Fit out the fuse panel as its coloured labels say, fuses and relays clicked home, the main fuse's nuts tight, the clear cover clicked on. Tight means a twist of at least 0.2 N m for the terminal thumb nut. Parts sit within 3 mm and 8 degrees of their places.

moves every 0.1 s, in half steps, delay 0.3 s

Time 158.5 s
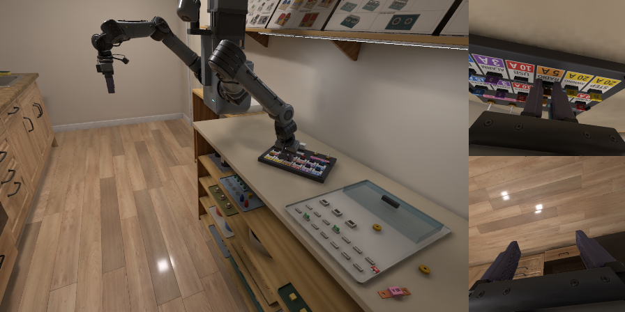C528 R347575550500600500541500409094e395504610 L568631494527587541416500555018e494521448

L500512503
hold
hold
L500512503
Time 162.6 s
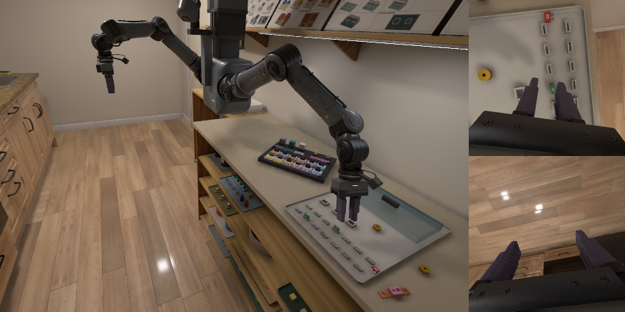C528 R347574550500600500541500409094e395504610 L594627382507592462402500480031e541524455

L525520413475480490500
L520524438480484491500
L515524462483488493500
L507516483
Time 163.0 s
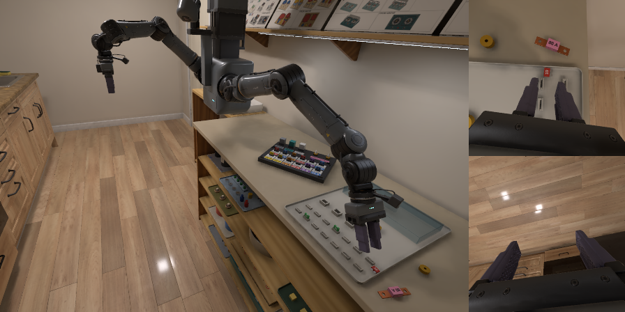C528 R347574550500600500541500409094e395504610 L601630359520583448407500463031e544539450

L503506495497498498500
hold
hold
hold
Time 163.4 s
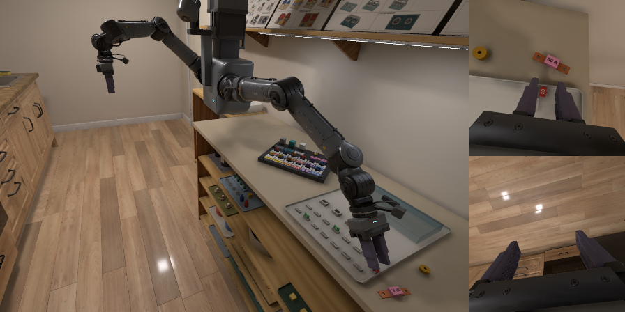C528 R347574550500600500541500409094e395504610 L602633354526578443409499458031e544544449

hold
L500512500
L499524502
L499526502
L500518500
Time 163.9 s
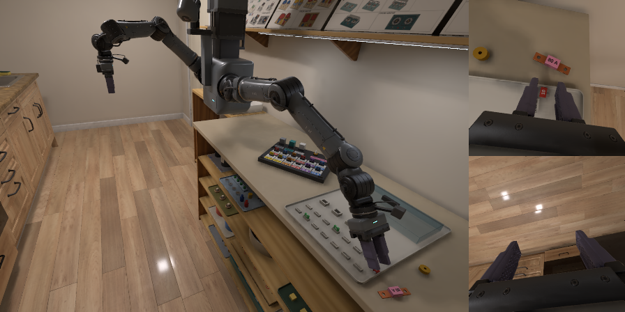C528 R347575550500600500541500409094e395504610 L603634354526578443409500458031e544545448

hold
hold
L499504502500498500469
hold
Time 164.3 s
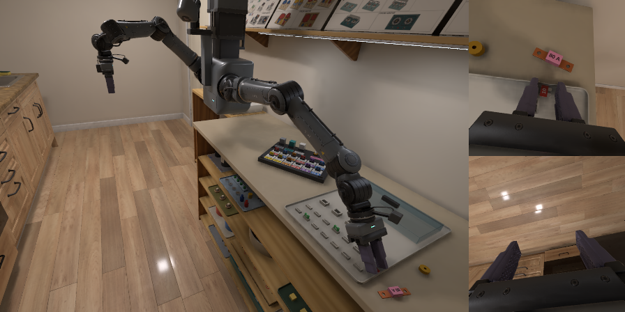C528 R347575550500600500541500409094e395504610 L602638354526578443409500458031e544548448

L499504502500500500500
hold
hold
hold
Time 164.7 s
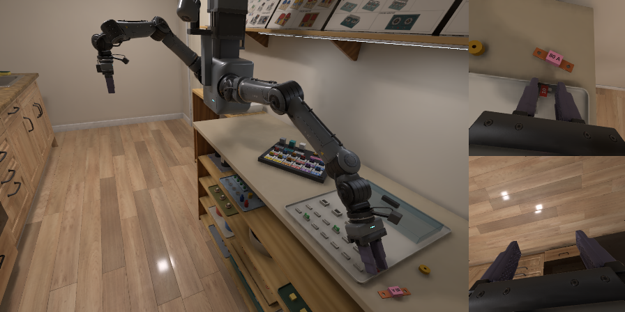C528 R347575549500600500541500409094e395504610 L602638354527577443409500458029e544548448

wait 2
L500490500
L500476503500498500500
L505468511500488500500
L505472523500476500500
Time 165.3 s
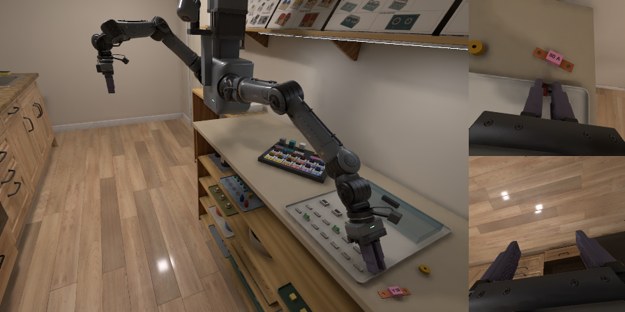C528 R347575550500600500541500409094e395504610 L602638354526578443409500458018e544547448

L507480542500466500500
L507484556500458500500
L508488565503450500500
L510490569503444500500
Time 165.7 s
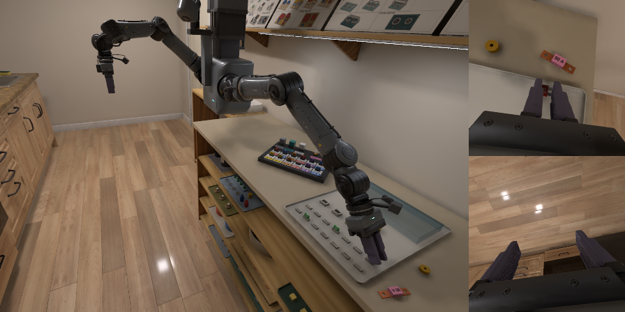C528 R347574550500600500541500409094e395504610 L603632359535577447417499444018e542537450

L511494571500440500500
L509496573500440500500
L509498573501440498500
L508498572501440498500
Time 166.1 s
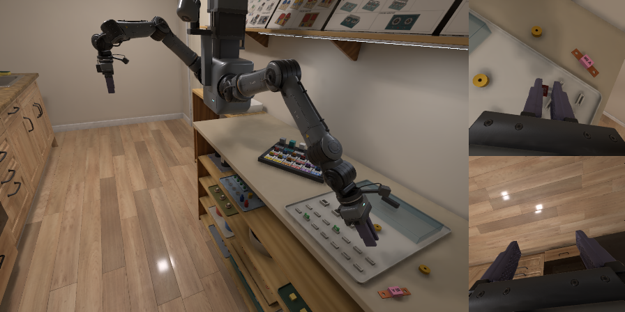C528 R347575550500600500541500409094e395504610 L605630374553578466446499416018e539529451

L507500573500440500500
L507502573502440501500
L504504574502440501500
L504504574500438500500
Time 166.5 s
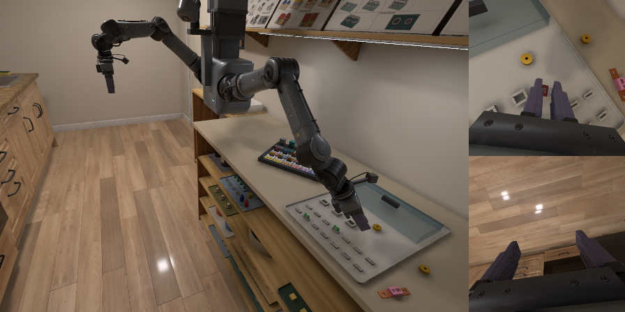C528 R347574550500600500541500409094e395504610 L607629390563577492488499401018e538529451

L504506574501438498500
L502508573503440500500
L499512573500440500500
L497514569500442500500
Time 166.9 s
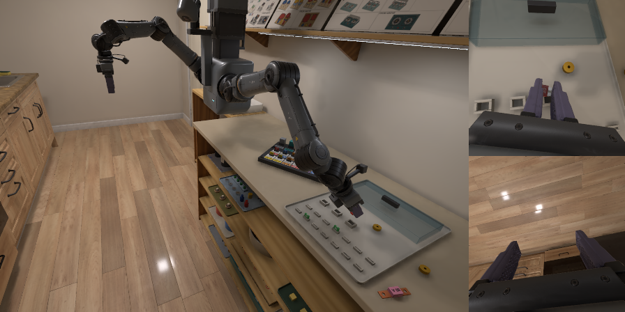C528 R347575550500600500541500409094e395504610 L608630406560577521533500406018e539533449

L497516559500448500500
L498518548500454500500
L498518533502462501500
L498518520502472501500
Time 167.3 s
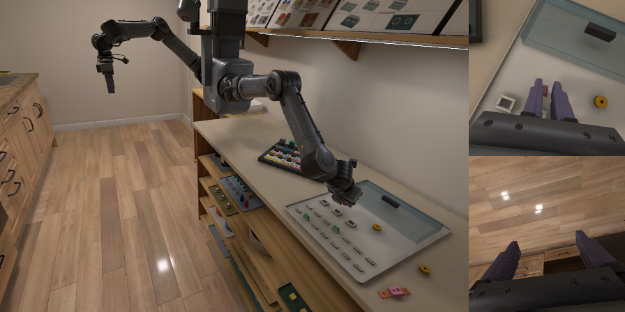C528 R347575550500600500541500409094e395504610 L607633421546577544570499428018e541540448

L499520509500484500500
L499520502
L500512500
hold
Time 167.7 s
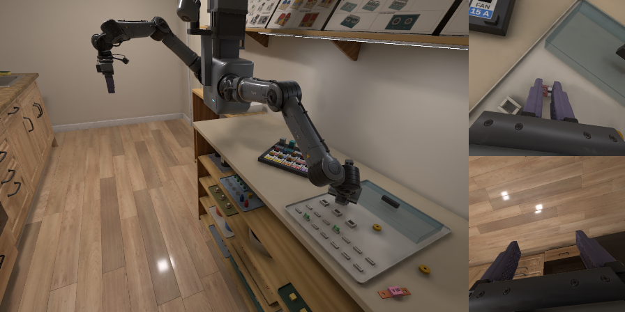C528 R347575550500600500541500409094e395504610 L607637426535577553584500445018e542548447

hold
L500500500500500500511
hold
hold
hold
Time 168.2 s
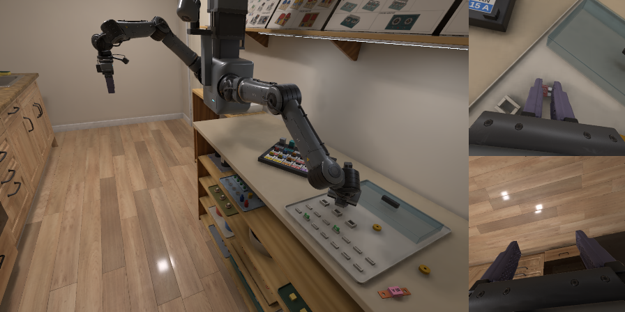C528 R347575550500600500541500409094e395504610 L607638426535577553584500445018e542549447

hold
L501488498
L501476498500502500500
L503478500501512498500
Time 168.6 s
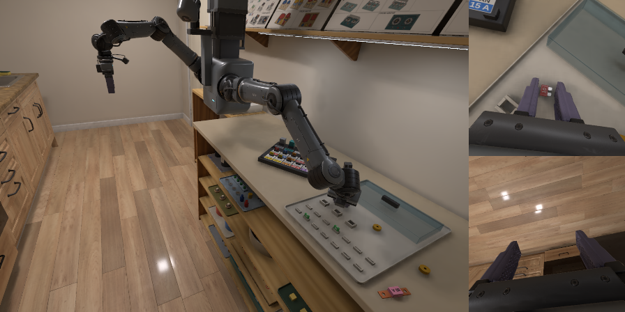C528 R347575550500600500541500409094e395504610 L607638426535577553584500445029e542549447

L502488501504522498503
L502492501504532498500
L504490501503538495500
L503490500505546493500
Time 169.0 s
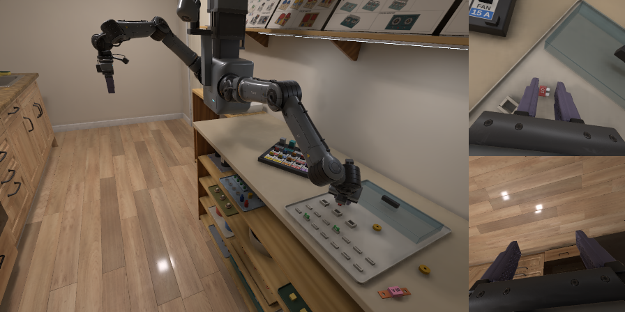C528 R347575550500600500541500409094e395504610 L607634426538577551580500440029e542543448

L502494501505552493500e490440517
L500496503505556493500
L500496503503554492500
L498496499503554492500
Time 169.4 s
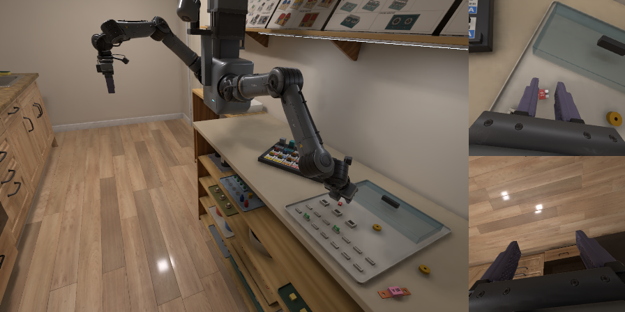C528 R347575550500600500541500409094e395504610 L608633426556573539557500418032e541531451

L498496499503556492500
L497500500500556493500
L496502499499554492500
L497502498499554492500
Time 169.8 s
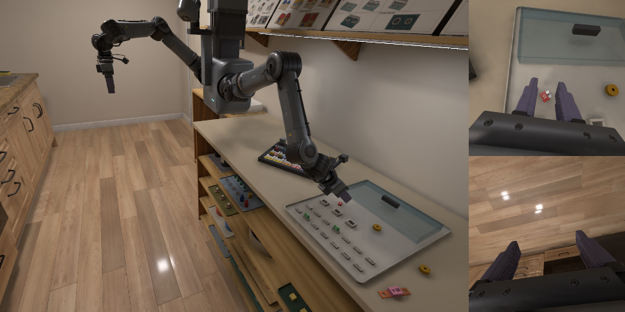C528 R347575550500600500541500409094e395504610 L608632426571569514519500402032e538521455

L495502497499554492500
L495502497497550493500
L496504495497544493500
L499504494496534495500
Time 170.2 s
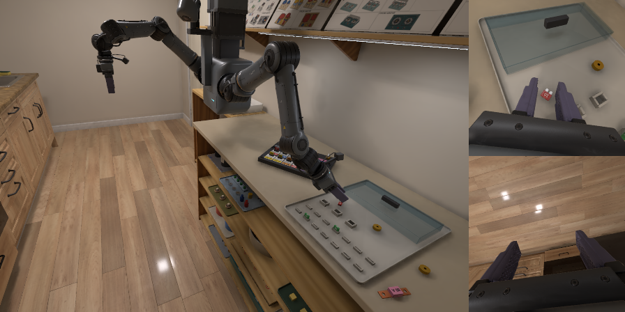C528 R347574550500600500541500409094e395504610 L607632426575564482477500403032e537516458

L498504496498526496500
L498500499498516499500
L498500499
L501500498500500500500
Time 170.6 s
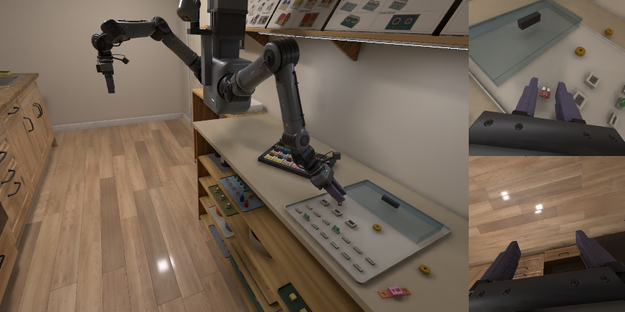C528 R347575550500600500541500409094e395504610 L606633425569560459449500414032e537516457

hold
L500500500
L500502500
L500512500500502500500
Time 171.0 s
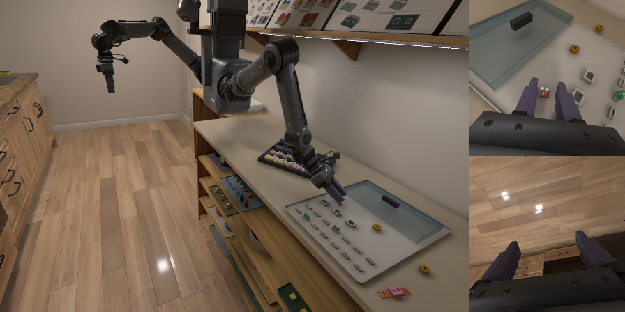C528 R347575550500600500541500409094e395504610 L606633425567560456445500416032e537516457

L500522503500504500500
L500524503
L500520500
hold
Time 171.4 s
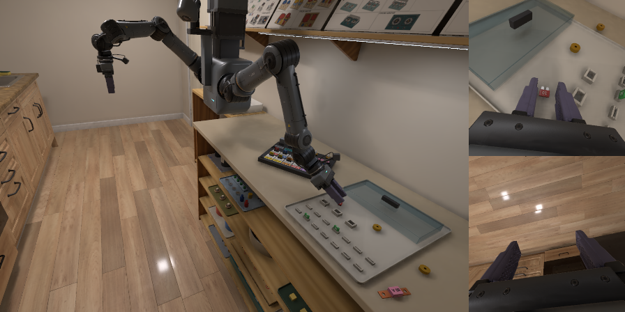C528 R347575550500600500541500409094e395504610 L606636425566560455444500417032e537518456

hold
L497504500
L497504500502500501468
hold
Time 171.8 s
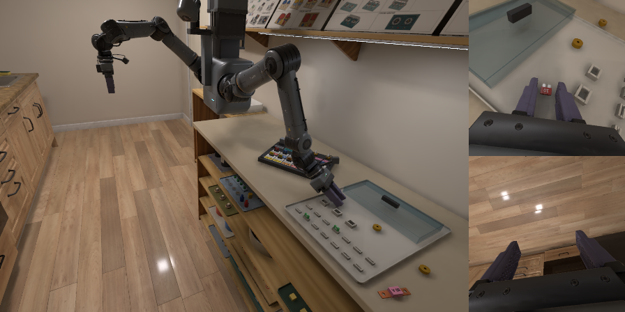C528 R347575550500600500541500409094e395504610 L606638425566560455444500417032e538520455

L499504502
hold
hold
hold
hold
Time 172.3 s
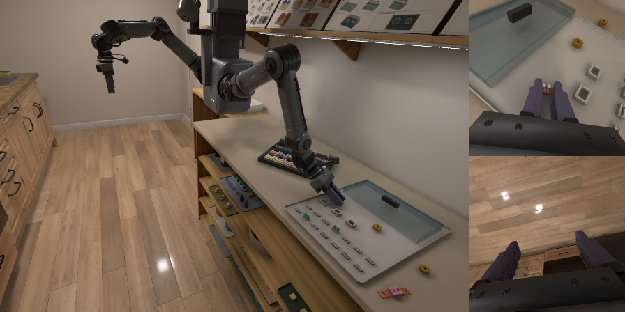C528 R347575550500600500541500409094e395504610 L606638425566560455444500417018e538520455

hold
L499490502
L498476503502502501500
L497466505505508506500
L493466510510516514500
L485468521515524520500
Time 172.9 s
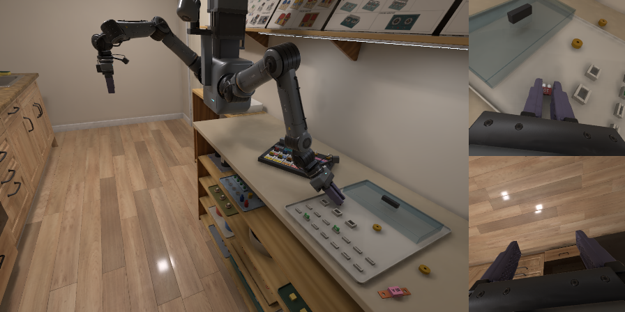C528 R347575550500600500541500409094e395504610 L606635425566560455443500418018e537518457

L475470536521532525500
L469474547527538527500e497460535
L465480553532542528500e492476519
L463486559535544527500e485496497
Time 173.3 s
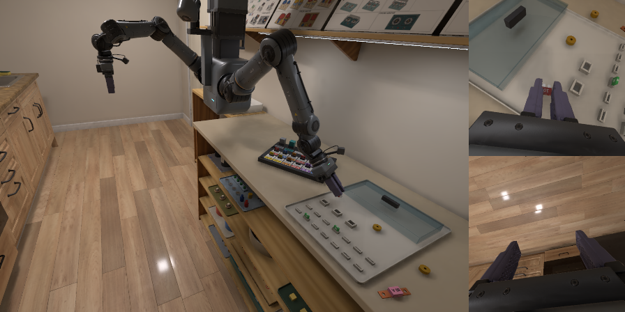C528 R347574550500600500541500409094e395504610 L602628430549574453430501428018e534508462

L463488562537544524500
L466492564539544521500
L467494567542544517500
L469498568544542514500
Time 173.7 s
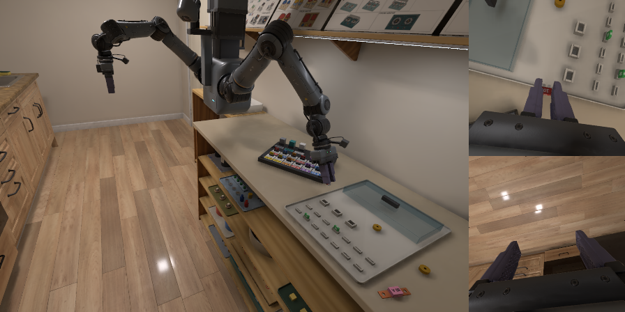C528 R347574550500600500541500409094e395504610 L594625443520591463411501454018e531505464

L470498570545542510500
L472498571545544505500
L472500571547544504500
L475502570546542501500
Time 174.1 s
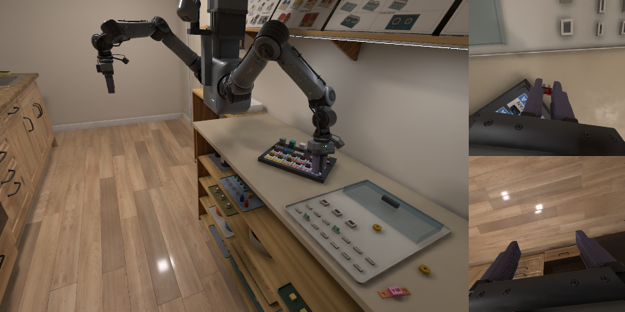C528 R347575550500600500541500409094e395504610 L588623457502600491401501486018e527507461

L477502570545542495500
L477504570544542490500
L480506567541542487500
L485508558536538487500
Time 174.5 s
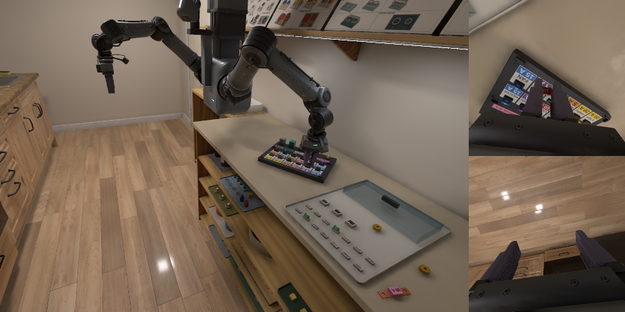C528 R347575550500600500541500409094e395504610 L582623473505597523402500519018e514512453

L489510546532532486500e442530485
L494512530526526487500e457522491
L497514518520520489500
L499516509510512493500
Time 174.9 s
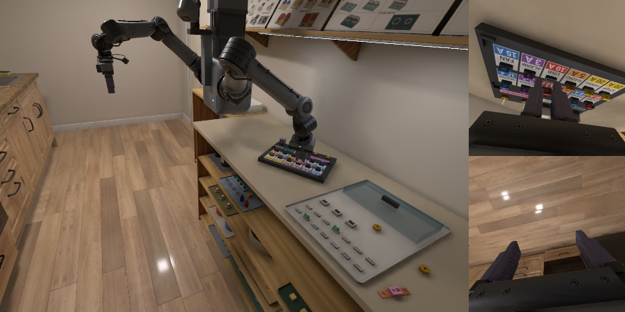C528 R347575550500600500541500409094e395504610 L578625485524586545411500546018e499520448

L500516503
L500510500
hold
hold
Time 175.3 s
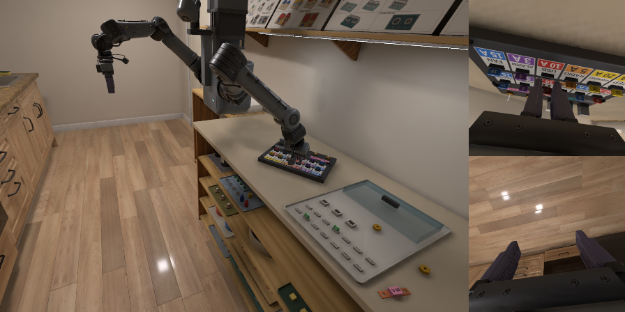C528 R347574550500600500541500409094e395504610 L578629488533580550417500555018e495523446

hold
L501506498
L501510498
L501510498
L501508498
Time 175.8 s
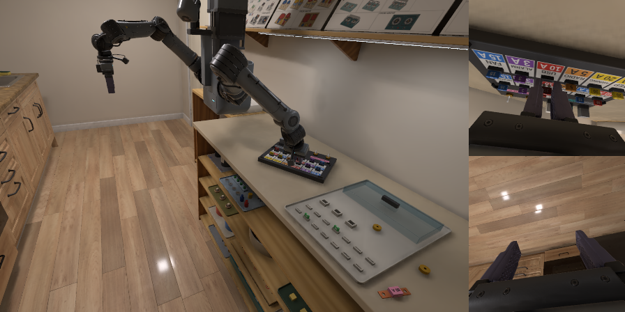C528 R347574550500600500541500409094e395504610 L578629488533580550416501555018e496524446

L500508500
L500508500
L499508502499500502500
hold
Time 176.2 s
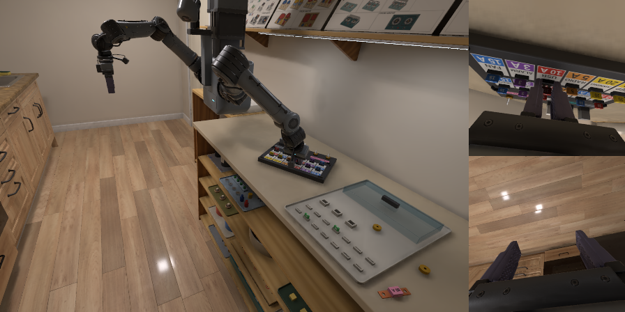C528 R347575550500600500541500409094e395504610 L578631487534580550416501555018e497525446

hold
L499510502
L499512502
hold
hold
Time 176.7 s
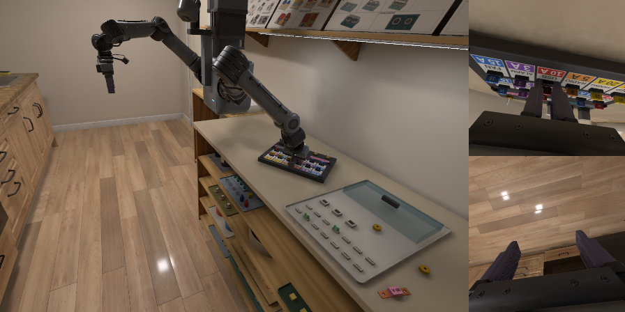C528 R347575549500600500541500409094e395504610 L578631487533580550416501555018e497525445

L499504502
L499498502
L500492500
L498486499
L498486499
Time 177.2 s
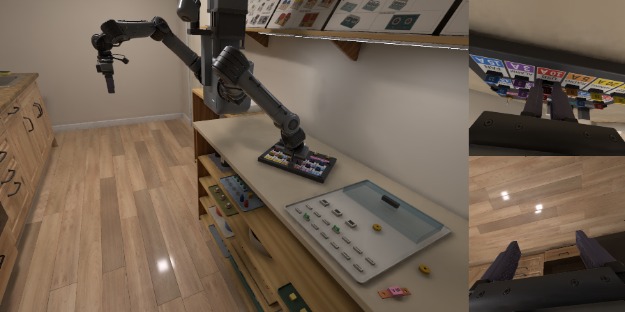C528 R347575550500600500541500409094e395504610 L578631488533580550416501555018e497524446

L498488499
L500496500
L500506500
L500508500
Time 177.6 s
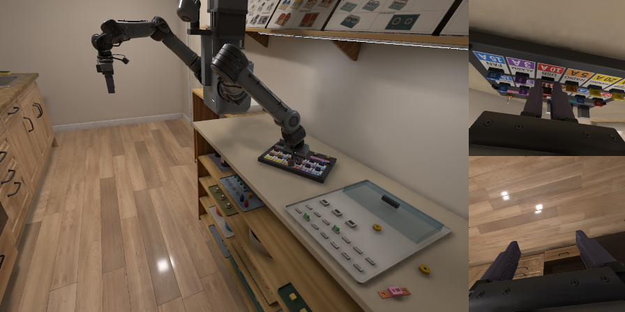C528 R347574550500600500541500409094e395504610 L578629487533580550416500555018e495523447

hold
hold
hold
L500504500
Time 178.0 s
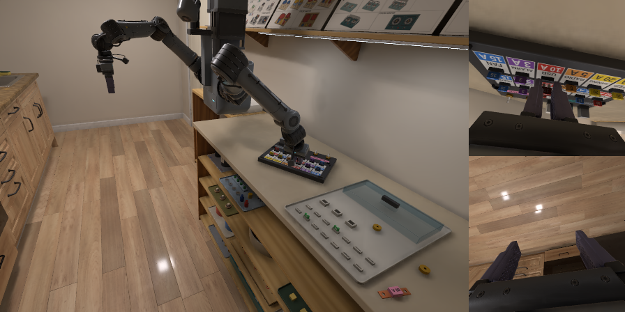C528 R347574550500600500541500409094e395504610 L578629487533580550416500555018e496523446

L500506503
L500508503
L500508500
L500508500
L500508500499500502500
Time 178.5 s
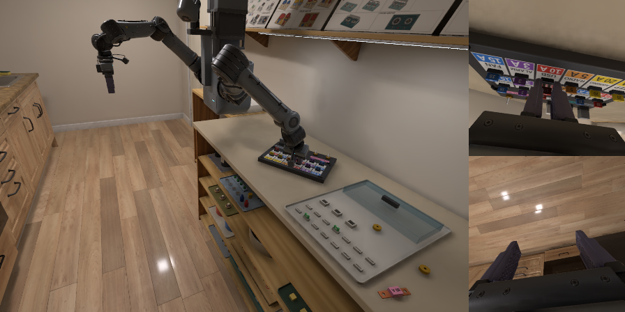C528 R347575550500600500541500409094e395504610 L578630488533580550416500555018e497524446

hold
hold
L499510502
L499512502
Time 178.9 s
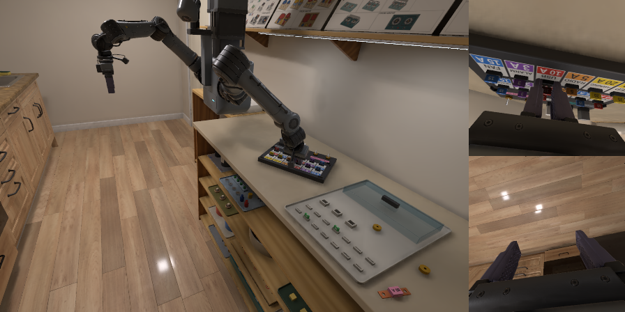C528 R347575550500600500541500409094e395504610 L578631488533580550416500555018e497524446

hold
hold
L499512502
L499514502
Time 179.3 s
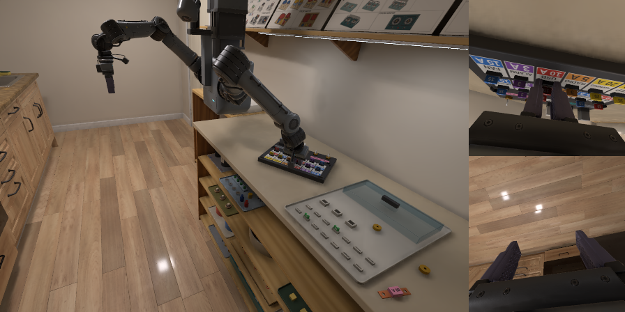C528 R347575549500600500541500409094e395504610 L578631488533580550416500555018e497524446

L499518502
L499520502
L499516502
hold
hold
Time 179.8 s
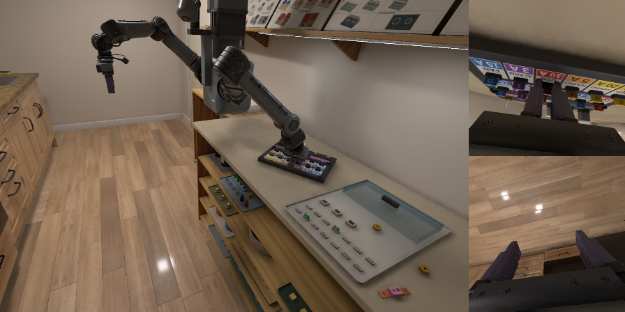C528 R347575549500600500541500409094e395504610 L578632488533580551416500555018e498525445

L499508502499500502500
L500502500499500502513
L500500500
hold
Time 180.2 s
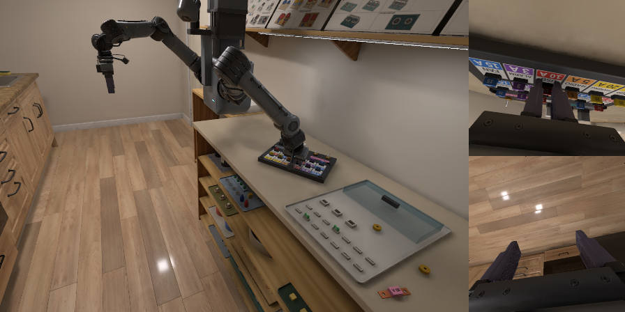C528 R347575549500600500541500409094e395504610 L578633488533579551416500554018e498525445

L500500500500500500500
hold
hold
L500498500
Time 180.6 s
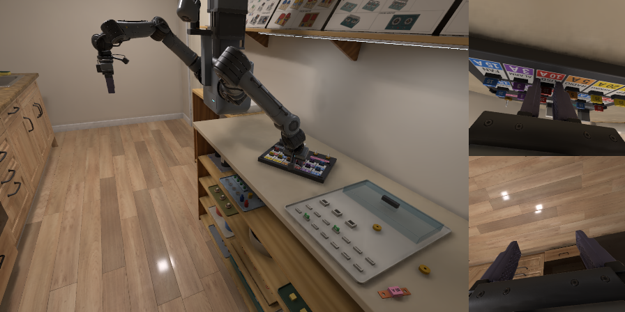C528 R347575550500600500541500409094e395504610 L578633488533580551416500554031e498525445

L500486500
L501474496499500502509
L505472469492496504500
L510476441487490508500e510478510
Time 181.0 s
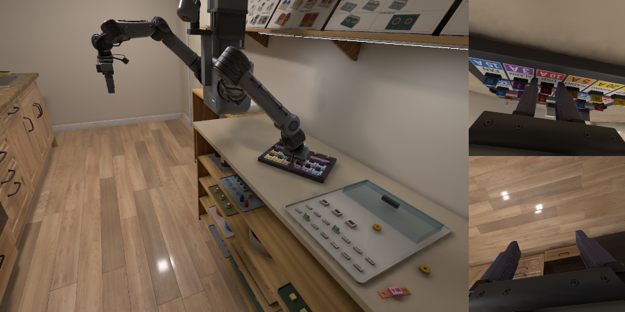C528 R347574550500600500541500409094e395504610 L578632488533579551416500554031e497524446

L515482410479486512500e532476510
L519490391474482516500
L520494379468480517500
L520496372464478516500
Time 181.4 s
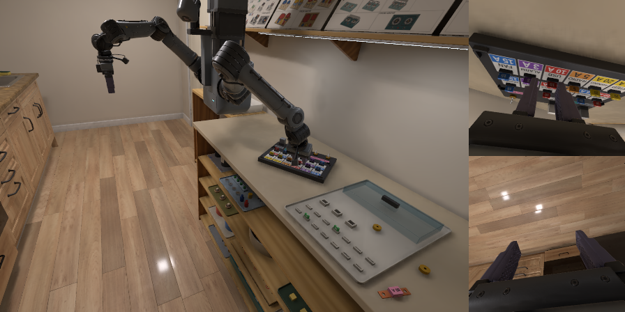C528 R347574550500600500541500409094e395504610 L580626478527584546414500550038e499519448

L519500369461476514500
L521500367461476514500
L522500369459476513500
L523502367457476511500
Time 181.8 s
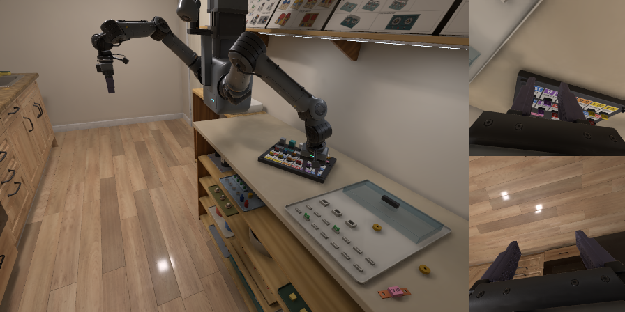C528 R347574550500600500541500409094e395504610 L584625451510596527407500536040e516513453

L523502367457476509500
L523502367457476506500
L525502365456474503500
L526504364454474502500
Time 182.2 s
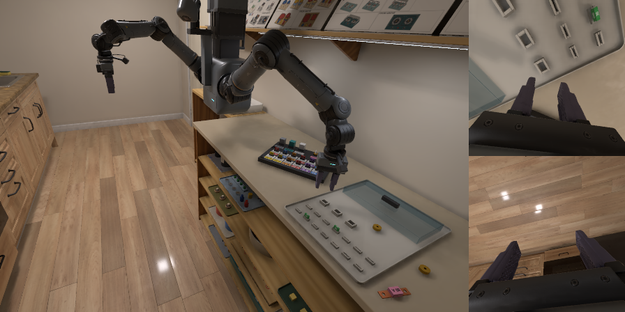C528 R347575550500600500541500409094e395504610 L590625419499600494401500516040e534513458

L527502365456476500500
L529502366455476498500
L529504366455476495500
L529506369456476493500
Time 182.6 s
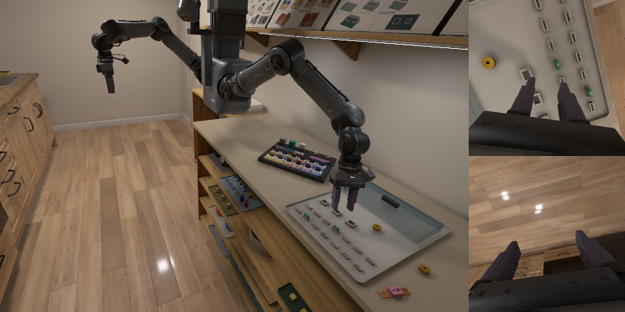C528 R347574550500600500541500409094e395504610 L594625393500594466400499500040e545521460

L531508370457474491500
L532512373458474490500
L528516388461478489500
L526518408466480488500
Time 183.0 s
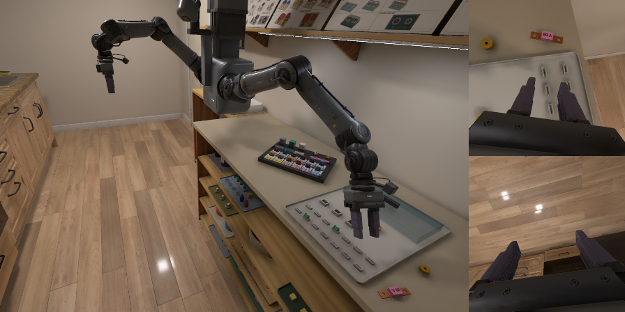C528 R347574550500600500541500409094e395504610 L601626364511579440402500482040e550535455

L520520433473484490500
L510522455477488491500
L502516477
L500506493495496497500
